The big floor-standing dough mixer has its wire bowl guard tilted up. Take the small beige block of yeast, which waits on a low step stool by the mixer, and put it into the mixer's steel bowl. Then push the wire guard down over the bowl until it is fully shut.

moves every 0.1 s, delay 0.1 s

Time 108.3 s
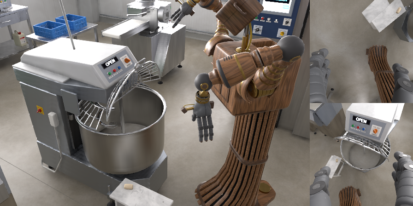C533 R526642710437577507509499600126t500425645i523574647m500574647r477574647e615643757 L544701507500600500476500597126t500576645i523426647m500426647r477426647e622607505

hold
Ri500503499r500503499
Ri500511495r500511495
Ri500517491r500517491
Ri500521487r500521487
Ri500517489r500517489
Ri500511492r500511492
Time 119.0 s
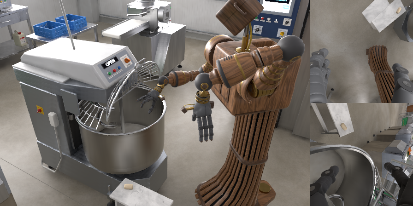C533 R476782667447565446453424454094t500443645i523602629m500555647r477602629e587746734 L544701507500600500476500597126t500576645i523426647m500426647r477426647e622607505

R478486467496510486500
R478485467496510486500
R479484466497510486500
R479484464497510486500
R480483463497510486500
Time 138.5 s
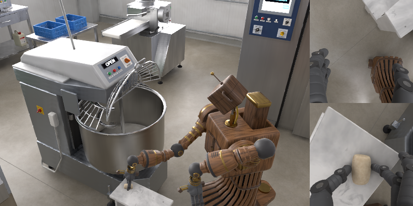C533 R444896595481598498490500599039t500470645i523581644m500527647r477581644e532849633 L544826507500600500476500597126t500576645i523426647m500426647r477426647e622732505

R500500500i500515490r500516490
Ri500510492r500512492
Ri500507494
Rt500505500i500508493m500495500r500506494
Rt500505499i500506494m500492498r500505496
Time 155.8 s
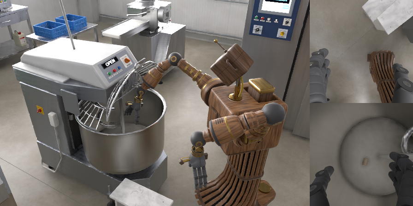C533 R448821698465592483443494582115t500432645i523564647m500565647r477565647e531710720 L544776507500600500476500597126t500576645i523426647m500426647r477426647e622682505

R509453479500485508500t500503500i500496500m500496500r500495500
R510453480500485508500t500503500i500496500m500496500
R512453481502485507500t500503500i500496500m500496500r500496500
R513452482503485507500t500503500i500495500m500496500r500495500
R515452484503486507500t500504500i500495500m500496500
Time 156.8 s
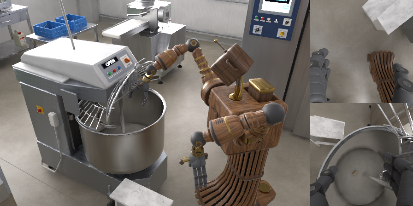C533 R461767679453583469414465537094t500441646i523551647m500553647r477552647e562689728 L544776507500600500476500597126t500576645i523426647m500426647r477426647e622682505

R519451498506489506500t500504500i500495500m500496500r500495500
R519451500506489506500t500505500i500495500m500496500r500495500
R519452502506489507500t500505500i500495500m500495500r500495500
R518452505506489507500t500505500i500495500m500495500r500495500
R517451508506489507500t500505500i500495500m500495500r500495500
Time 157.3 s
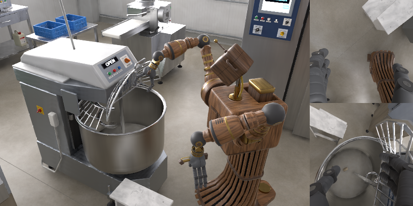C533 R472740678449580469414451513083t500447645i523544647m500548647r477545647e580682728 L544776507500600500476500597126t500576645i523426647m500426647r477426647e622682505

R515451510506490507500t500505500i500495500m500495500r500495500
R511451513506490507500t500505500i500495500m500495500r500495500
R507452517506489508500t500504500i500495500m500495500r500495500
R501453521506490509500t500504500i500495500m500495500r500495500
R495455525507490509500t500504500i500495500m500495500r500495500
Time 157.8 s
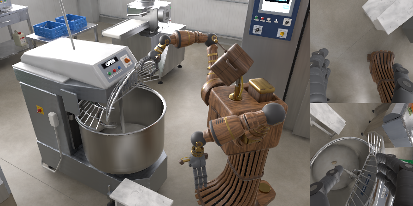C533 R479713684444576467422438489070t500453645i523537647m500540647r477538647e593680728 L544776507500600500476500597126t500576645i523426647m500426647r477426647e622682505

R488460529508490509500t500504500i500495500m500495500r500495500
R480466531509491510500t500504500i500495500m500495500r500495500
R471475531510492509500t500504500i500495500m500495500r500495500
R465484530511492509500t500505500i500495500m500495500r500495500
R463495525511493508500i500495500m500495500r500495500
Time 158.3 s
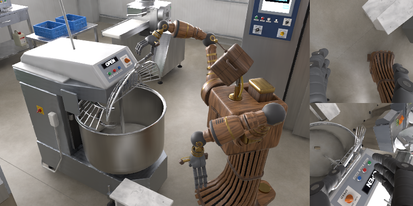C533 R471692701437571468438430465058t500458645i523530647m500534647r477532647e587679726 L544776507500600500476500597126t500576645i523426647m500426647r477426647e622682505

R467504520510494505500t500505500i500495500m500495500r500495500
R481504511506497503500t500505500i500495500m500495500r500495500
R495501503t500505500i500495500m500494500r500495500
Rt500506500i500495500m500494500r500495500 L502499500
Rt500506500i500495500m500494500r500495500
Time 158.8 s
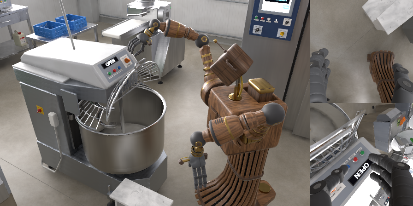C533 R457692710435570472447431450044t500464646i523523647m500526647r477524647e576680724 L543776507500600500476500597126t500576645i523426647m500426647r477426647e622682505

Rt500506500i500495500m500494500r500495500
Rt500506499i500495500m500494500r500495500
R499501500t500507499i500495500m500494500r500495500
Rt500506500i500495500m500494500r500495500
R500500500t500505500i500495500m500494500r500495500
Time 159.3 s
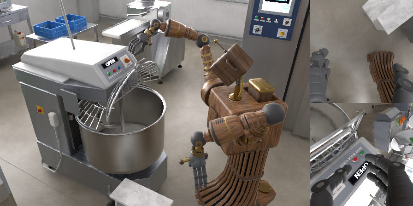C533 R457692709434570472447431451028t500472645i523516647m500518647r477517647e577680724 L544776507500600500476500597126t500576645i523426647m500426647r477426647e622682505

Rt500505500i500495500m500494500r500495500
Rt500505500i500495500m500494500r500495500
Rt500505500i500494500m500494500r500495500
Rt500505500i500494500m500494500r500495500
Rt500505500m500495500r500494500
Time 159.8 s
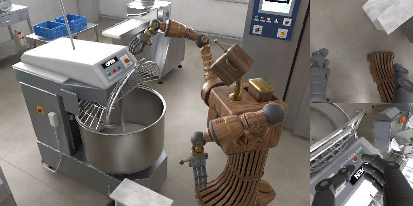C533 R457692709434570472447431451012t500479645i523508647m500509647r477510647e576680724 L544776507500600500476500597126t500576645i523426647m500426647r477426647e622682505

Rt500505500
R500500500t500505500
R494508503503498500500t500505500
R486518507506497499500t500505500
R483529506507495498500t500505500
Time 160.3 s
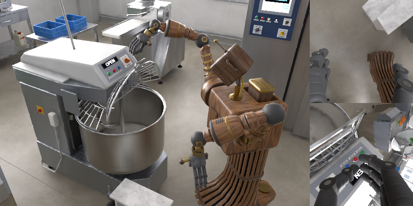C533 R456693710435571473448432449001t500486645i523504647m500504647r477504647e575680724 L544776507500600500476500597126t500576645i523426647m500426647r477426647e622682505

R486538502508494497500t500505500
R498538495507494496500t500506500
R511533487505494495500t500503498i500499499m500498498r500498499
R524526481503496495500t500504498i500498499m500496498
R531520479502498495500t500503498m500496498
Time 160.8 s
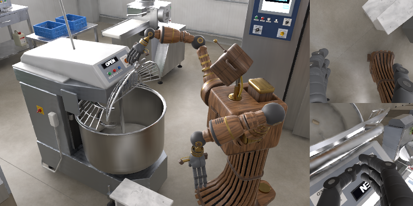C533 R453712709443578476450443435000t500491646i523504647m500506648r477504647e571683726 L544776507500600500476500597126t500576645i523426647m500426647r477426647e622682505

R534519480502499495500
R535521480502499495500t500506497i500498499m500495498r500498499
R536523480502499496500t500509495i500496498m500493497r500496498
R535526480502499496500t500509496i500496498
R533529482502499496500
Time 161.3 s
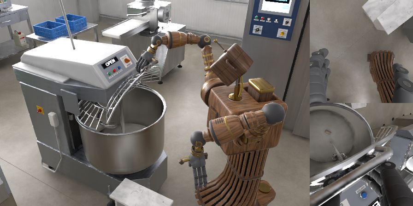C533 R470724698450583477447449432000t500493644i523502646m500506647r477501645e582685732 L544776507500600500476500597126t500576645i523426647m500426647r477426647e622682505

R531530483501499496500
R530531484502499496500
R529533484502498496500
R527534484502498496500
R526536484502498496500
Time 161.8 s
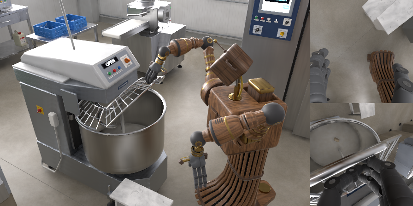C533 R485742689455587480446456428000t500495643i523502646m500507647r477499644e588691740 L543776507500600500476500597126t500576645i523426647m500426647r477426647e622682505

R524537485502498495500
R522538487502498495500
R519540489502498494500
R514542492503499494500t500504498i500497500m500490497r500499501
R510545495503499494500t500502499i500499501m500491498r500500501
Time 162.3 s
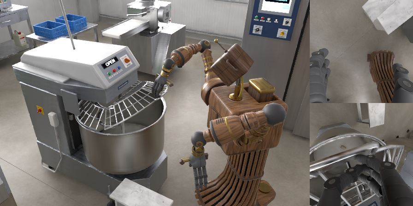C533 R496763682463591482446463425000t500495644i523500645m500507647r477499644e583700747 L544776507500600500476500597126t500576645i523426647m500426647r477426647e622682505

R509545496503499495500t500502499
R507542498502499496500i500501500m500494497r500502500
R506541499502499496500t500501500i500502501m500496498r500503501
R506538499501500496500t500504498i500501500m500494497r500501500
R506534498501500496500t500504498i500499500m500493497
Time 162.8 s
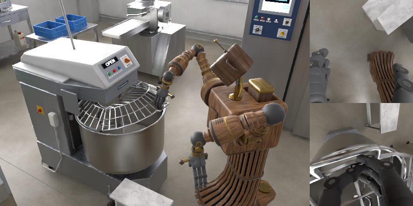C533 R500787680471595486444471422000t500494644i523500645m500507648r477500645e572708750 L543776507500600500476500597126t500576645i523426647m500426647r477426647e622682505

R507530498500499496500i500499499
R509526497t500504497i500498499r500499499
R510517496m500491496r500498499
Rt500503497i500499499m500491496
R512503493
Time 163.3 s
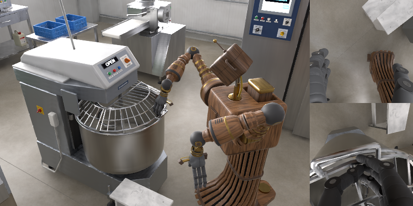C533 R498801682473595488443474422000t500497642i523499645m500509648r477500645e566713750 L543776507500600500476500597126t500576645i523426647m500426647r477426647e622682505

R512503493499499497500m500489496
Rt500503499
hold
hold
R512504493t500504499m500488496
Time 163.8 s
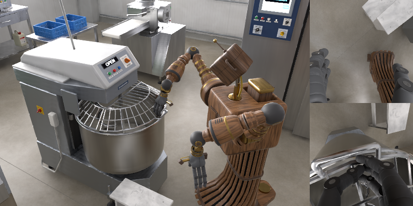C533 R498801682473595488443474422000t500498641i523499644m500510648r477499644e565713750 L543776507500600500476500597126t500576645i523426647m500426647r477426647e622682505

R511507493
R511509493499498496500
R512509493
R512509493498498496500
R512509493
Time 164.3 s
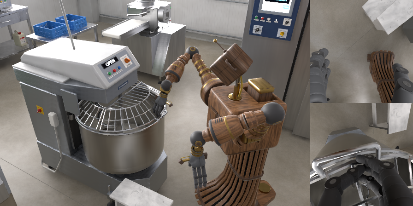C533 R498803682473596488443474422000t500498642i523499644m500510649r477499644e564712749 L543776507500600500476500597126t500576645i523426647m500426647r477426647e622682505

R513510493
R513510492
R513510492499497496500
R513510492
R514511492
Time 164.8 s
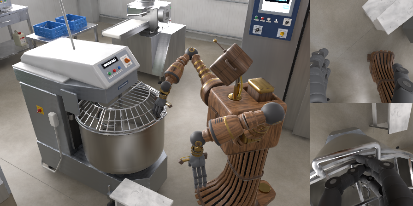C533 R497806683474596488442474422000t500498642i523499644m500510649r477499644e563714749 L543776507500600500476500597126t500576645i523426647m500426647r477426647e622682505

R514511492498497496500
R514511492
R514511492498497495500
R514514492
R514516492m500488496
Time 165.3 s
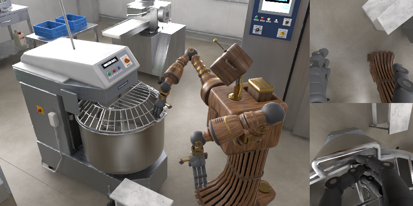C533 R497808683474596487443474422000t500499641i523499644m500510648r477499644e562715750 L543776507500600500476500597126t500576645i523426647m500426647r477426647e622682505

R500499499500500500500t500502499
hold
hold
R501500500
hold
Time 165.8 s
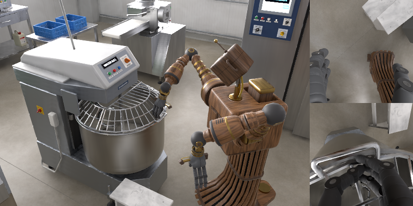C533 R497808683473595487442474423000t500498642i523499644m500509648r477499644e562715749 L544776507500600500476500597126t500576645i523426647m500426647r477426647e622683505

hold
R502497500 L501500500
R505484498t500496503i500508504m500497499r500508504
R508468496t500467510i500527508m500525505r500527508
R507457496500500502500t500438507i500561506m500552502r500561506
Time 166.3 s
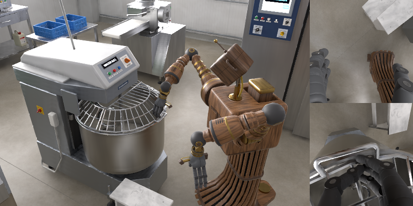C533 R498805682474596487443474422000t500497643i523500645m500509649r477500645e564715750 L544776507500600500476500597126t500576645i523426647m500426647r477426647e622682505

R505454497499500503500t500438502i500561501m500558498r500561501
R502453499499500503500t500451494m500540495r500542497
R499455500498500503500i500526493m500523494r500525493
R497459500498500503500r500513495
R497466501498500503500
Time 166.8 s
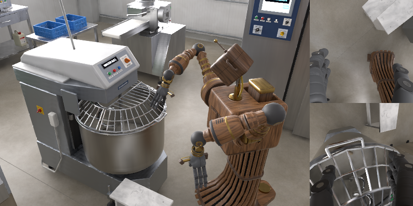C533 R500780681469594485444469423120t500430648i523567649m500569649r477566650e576706749 L544776507500600500476500597126t500576645i523426647m500426647r477426647e622682505

R499481501t500497498i500503499
R500495501499500500500t500498499
R499500501
hold
hold
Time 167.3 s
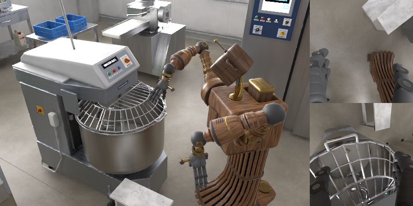C533 R499771681466593483445466424126t500425645i523574647m500574647r477574646e581702748 L544776507500600500476500597126t500576645i523426647m500426647r477426647e622682505

hold
hold
hold
hold
hold
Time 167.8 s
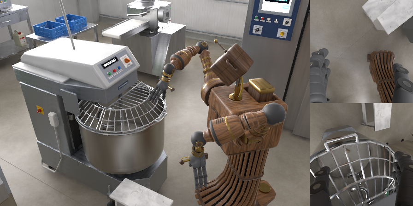C533 R499771681466593483445466424126t500424645i523574647m500574647r477574646e581702748 L544776507500600500476500597126t500576645i523426647m500426647r477426647e622682505

hold
hold
hold
hold
hold
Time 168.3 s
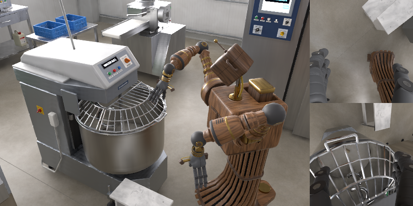C533 R499771681466593483445466424126t500424645i523574647m500574647r477574646e581702748 L544776507500600500476500597126t500576645i523426647m500426647r477426647e622682505

hold
hold
hold
hold
hold
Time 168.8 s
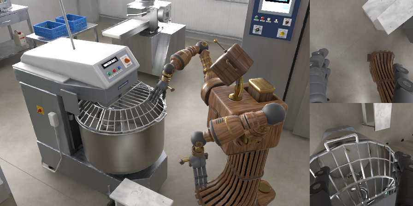C533 R499771681466593483445466424126t500424645i523574647m500574647r477574646e581702748 L544776507500600500476500597126t500576645i523426647m500426647r477426647e622682505

done
